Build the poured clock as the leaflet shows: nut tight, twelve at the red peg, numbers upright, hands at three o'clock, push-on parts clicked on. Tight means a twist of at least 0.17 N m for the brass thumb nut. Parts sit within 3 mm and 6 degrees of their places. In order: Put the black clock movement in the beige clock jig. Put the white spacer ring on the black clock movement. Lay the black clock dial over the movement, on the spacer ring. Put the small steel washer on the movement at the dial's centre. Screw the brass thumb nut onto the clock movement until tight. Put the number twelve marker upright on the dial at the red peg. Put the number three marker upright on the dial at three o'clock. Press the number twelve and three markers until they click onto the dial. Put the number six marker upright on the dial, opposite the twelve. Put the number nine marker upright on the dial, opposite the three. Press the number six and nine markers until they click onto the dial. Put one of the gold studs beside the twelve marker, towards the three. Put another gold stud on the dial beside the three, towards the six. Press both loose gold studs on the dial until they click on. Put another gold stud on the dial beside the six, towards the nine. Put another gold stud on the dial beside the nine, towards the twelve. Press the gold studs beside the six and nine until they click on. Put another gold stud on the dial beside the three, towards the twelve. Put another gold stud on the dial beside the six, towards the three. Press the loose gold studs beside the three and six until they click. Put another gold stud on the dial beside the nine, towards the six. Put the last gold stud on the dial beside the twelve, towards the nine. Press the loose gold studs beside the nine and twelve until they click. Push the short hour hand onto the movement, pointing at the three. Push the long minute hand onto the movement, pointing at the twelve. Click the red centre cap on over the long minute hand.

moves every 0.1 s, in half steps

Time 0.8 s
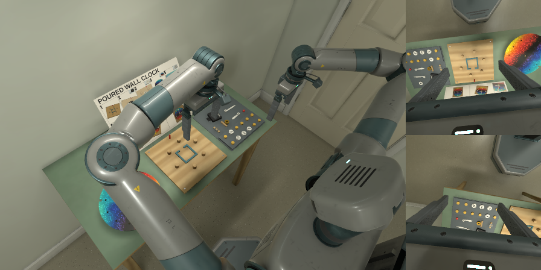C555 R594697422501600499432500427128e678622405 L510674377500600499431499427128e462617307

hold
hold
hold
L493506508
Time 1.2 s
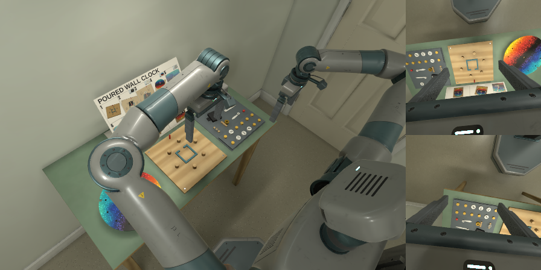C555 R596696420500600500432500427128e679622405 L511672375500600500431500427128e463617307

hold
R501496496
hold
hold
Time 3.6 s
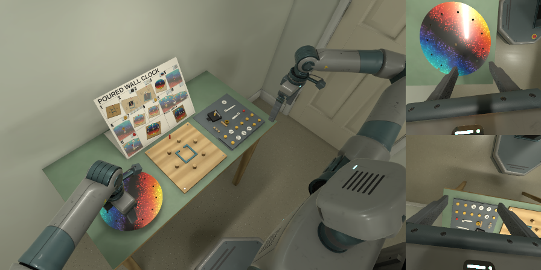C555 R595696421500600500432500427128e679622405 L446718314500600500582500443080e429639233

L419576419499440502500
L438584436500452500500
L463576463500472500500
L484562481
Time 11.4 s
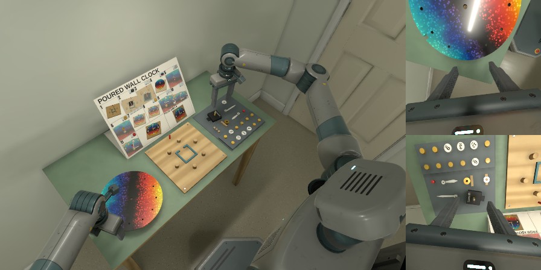C555 R536718450501600499414500448072e619659433 L435735303500600500595500467080e429649220

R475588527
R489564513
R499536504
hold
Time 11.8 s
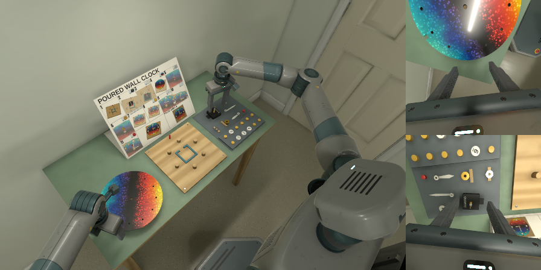C555 R533732453501600500414500449072e615665433 L435735303500600500595500467080e429649220

R501502498
hold
hold
R499498504500494500500
R498500510500488500500
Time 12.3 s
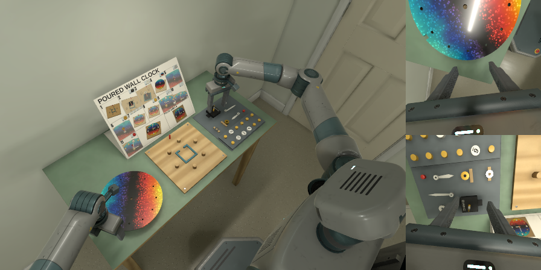C555 R533732454500600500415500448072e615665433 L435735303500600500595500467080e429649220

R497500520500480500500
R494502528500474500500
R493504530500474500500
R495508526500476500500
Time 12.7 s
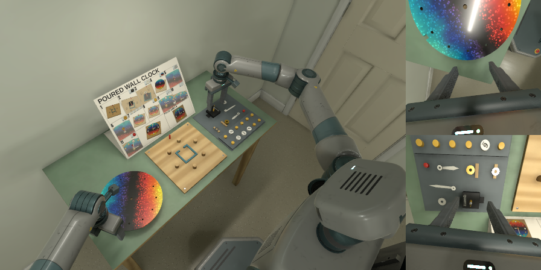C555 R531733458500600499423500436072e613666433 L435735303500600500595500467080e429649220

R497522518502484501500
R499538508502490501500
R501554503
R502558501
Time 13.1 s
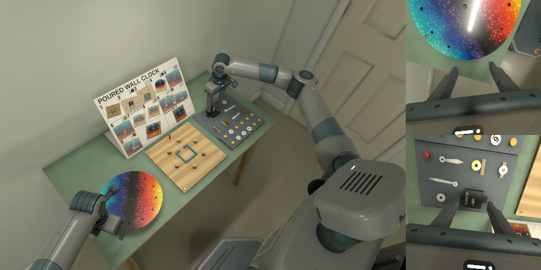C555 R531739460500600500428500431072e611668433 L435735303500600500595500467080e429649220

R503552499
R501538498
R501520498
hold
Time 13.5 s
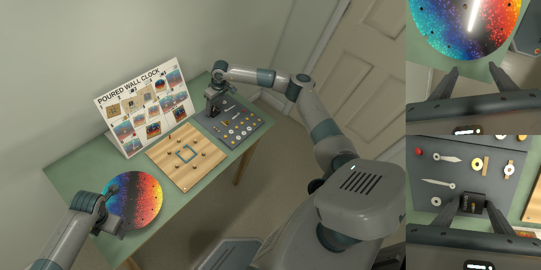C555 R531747461500600500428500431072e611672432 L435735303500600500595500467080e429649220

hold
R503498499500500500471
hold
hold
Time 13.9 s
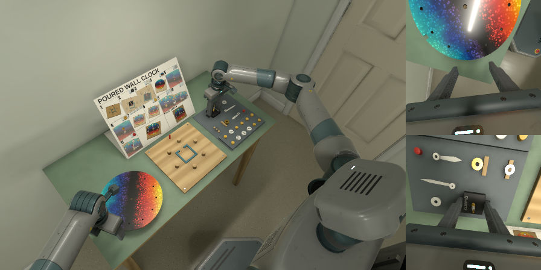C555 R531747461500600500428500431055e611672432 L435735303500600500595500467080e429649220

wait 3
R501482498
R500466496500502500500
R492446482500512500500e493470502
R482442461500524500500e487472501
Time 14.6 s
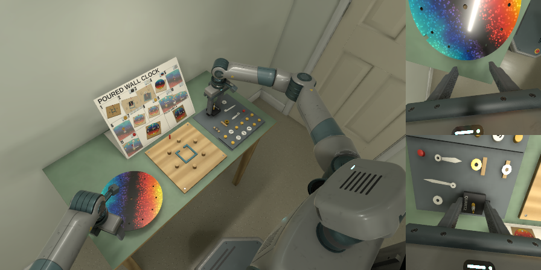C555 R531743460500600500427500431055e611670433 L435735303500600500595500467080e429649220

R468452431500544500500
R455472402500562500500
R445486384500576500500
R442492376498582499500
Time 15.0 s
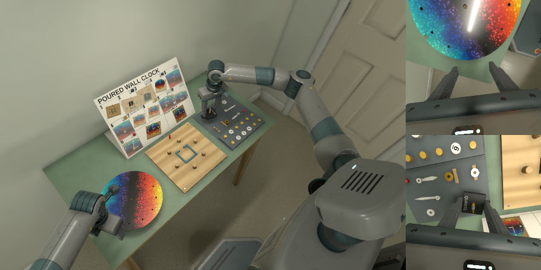C555 R523736445500600501408501460055e608667433 L435735303500600500595500467080e429649220

R441494373498584499500
R441494373498584499500
R441494373499584502500
R441492373499584502500
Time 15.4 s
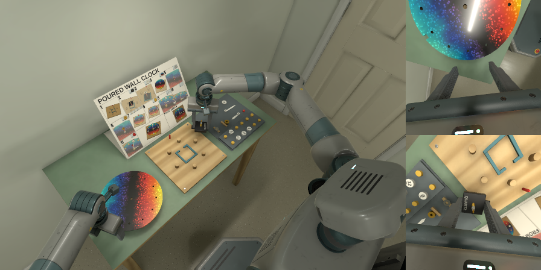C555 R512735423501600500401501511055e597669431 L435735303500600500595500467080e429649220

R441494373499584502500e418504480
R444494377500582500500e413502476
R451496392500572500500e422506475
R460500413500560500500
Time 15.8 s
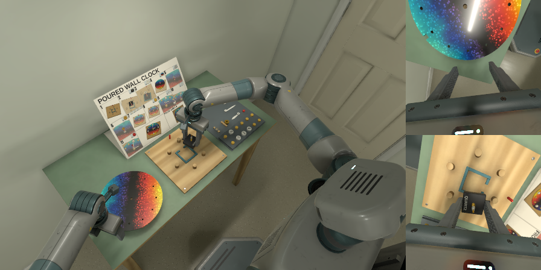C555 R503735404501600501415500552055e582670427 L435735303500600500595500467080e429649220

R476512444499540502500
R488522470499522502500
R498518489
hold
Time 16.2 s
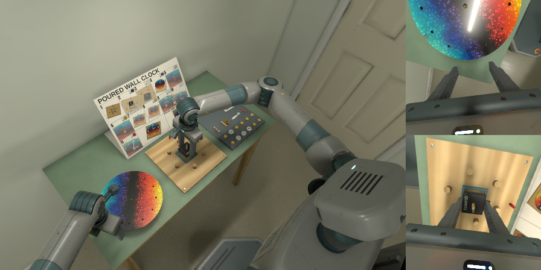C555 R498738394501600500429500571055e577673425 L435735303500600500595500467080e429649220

hold
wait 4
R504500501
hold
hold
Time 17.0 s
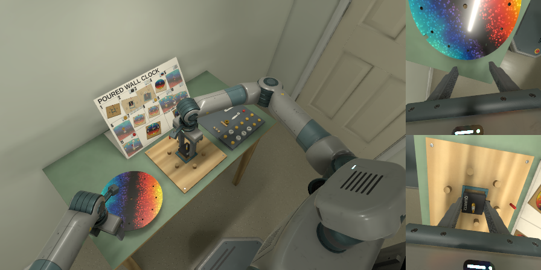C555 R498738394501600500429500571055e577673425 L435735303500600500595500467080e429649220

R502498501
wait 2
R502508501
R502518501
R502526501
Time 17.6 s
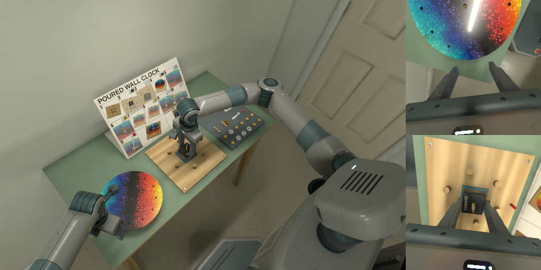C555 R498739394501600500429500571055e577674425 L435735303500600500595500467080e429649220

R502526501
R502522501
R503520499
R503512499
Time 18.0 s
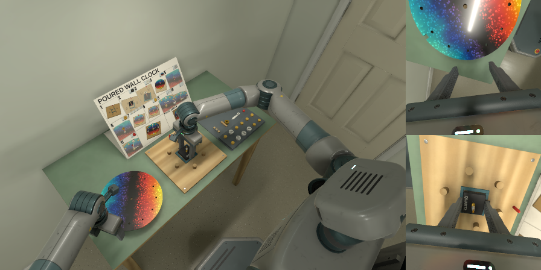C555 R498744394501600500429500571055e577676425 L435735303500600500595500467080e429649220

hold
hold
R502500501500500500517
hold
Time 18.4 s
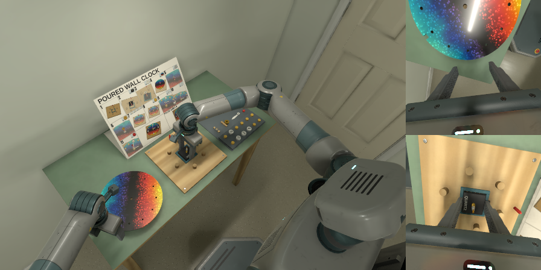C555 R498745394501600500429500571066e578677425 L435735303500600500595500467080e429649220

hold
hold
R503494499
R503480499
R503462499
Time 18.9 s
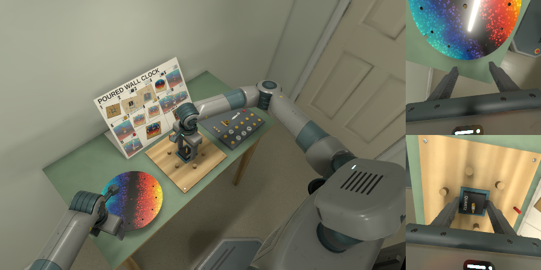C555 R498745394501600500429500571072e577676425 L435735303500600500595500467080e429649220

R502432501
R506410507500500500463
R514412525500498500500
R529434547500494500500
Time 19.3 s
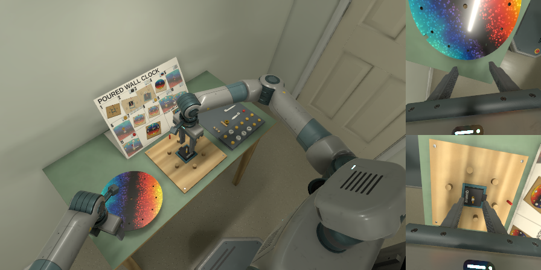C555 R499731396500600500429500570035e578669426 L435735303500600500595500467080e429649220

R545470574500490500500
R557494598500486500500
R564510609498484499500
R566516614500484500500
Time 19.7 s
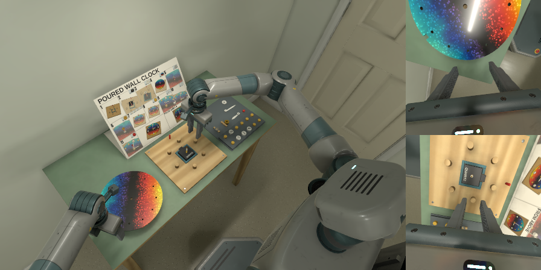C555 R507728411500600500424500565035e590667430 L435735303500600500595500467080e429649220

R566516614500484500500
R568516615500484500500
R566516614500484500500
R566518614502484501500
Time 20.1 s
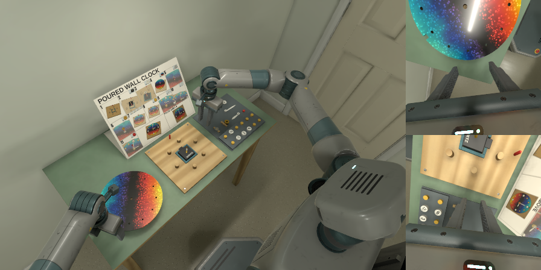C555 R519731432500600499418501557035e604668432 L435735303500600500595500467080e429649220

R566518614502484501500
R566516614502484501500
R566516614502484501500
R566516614502484501500
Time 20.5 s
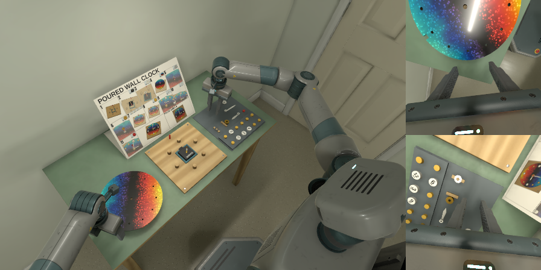C555 R530734452500600499412500548035e614668433 L435735303500600500595500467080e429649220

R566516614503484499500e519498501
R565516612503484499500e513494500
R560514603503486499500
R553516588502488501500
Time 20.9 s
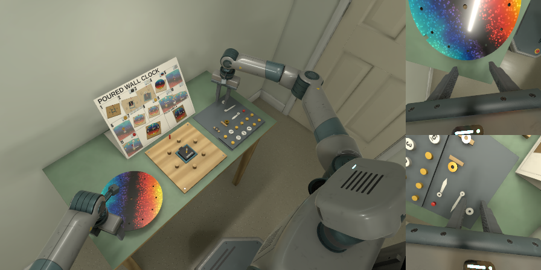C555 R542738472500600499408501540035e617668433 L435735303500600500595500467080e429649220

R535522560
R520528533502496501500
R507520511
R504510501
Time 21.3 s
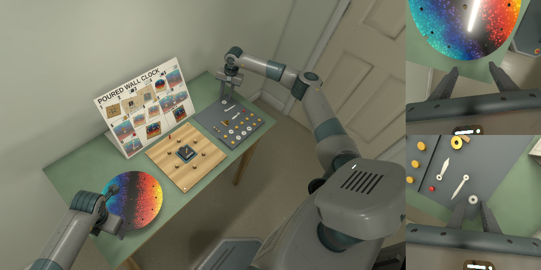C555 R546742480500600499407500536035e617670433 L435735303500600500595500467080e429649220

hold
hold
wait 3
R499496497
R497496497
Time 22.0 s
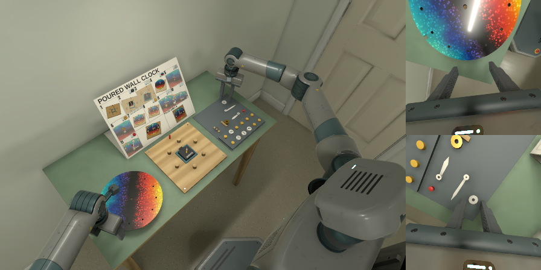C555 R547743480500600500407500536035e617670433 L435735303500600500595500467080e429649220

hold
hold
hold
R503512497
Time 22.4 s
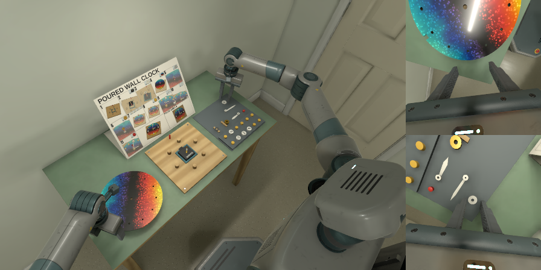C555 R546743480500600500407500536035e617670433 L435735303500600500595500467080e429649220

R504526495
R504536495
R503532497
R503520499
